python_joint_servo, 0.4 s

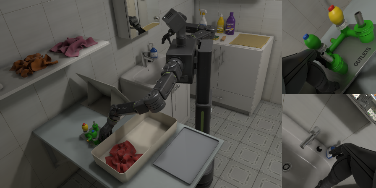R joints 92 130 -82 127 -100 64 -155, 273 -536 206, 0 0 -100, 90 -43 0, 81, tips 13 -10 103, 18 89 104, 3 90 105, -11 90 102, -24 88 86. L joints 73 88 -99 103 39 -57 90, 442 536 23, 2 2 -100, -63 -77 -2, 45, tips 12 -10 105, 19 -67 106, 6 -68 106, -8 -34 55, -18 -33 50. Torso joints 743. Base. Camera -193 1453 1038, 31 -77 -55, -95 -29 -11
right.servo_j([1.599, 2.277, -1.439, 2.223, -1.754, 1.110, -2.698])
right.gripper.move(0.081)
right.move_thumb(0.013, -0.010, 0.103)
right.move_index(0.018, 0.089, 0.104)
right.move_middle(0.003, 0.090, 0.105)
right.move_ring(-0.011, 0.090, 0.102)
right.move_little(-0.024, 0.088, 0.086)
left.servo_j([1.269, 1.527, -1.729, 1.796, 0.689, -0.986, 1.569])
left.gripper.move(0.045)
left.move_thumb(0.012, -0.010, 0.105)
left.move_index(0.019, -0.067, 0.106)
left.move_middle(0.006, -0.068, 0.106)
left.move_ring(-0.008, -0.034, 0.055)
left.move_little(-0.018, -0.033, 0.050)
torso.move(0.743)
base.move(0.000, 0.000, 0.000)

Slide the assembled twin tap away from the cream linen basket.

right.servo_j([1.597, 2.268, -1.442, 2.217, -1.757, 1.109, -2.694])
left.servo_j([1.277, 1.419, -1.706, 1.719, 0.713, -1.022, 1.559])
left.gripper.move(0.046)
left.move_index(0.020, -0.070, 0.105)
left.move_middle(0.006, -0.067, 0.106)
base.move(0.000, 0.000, 0.002)
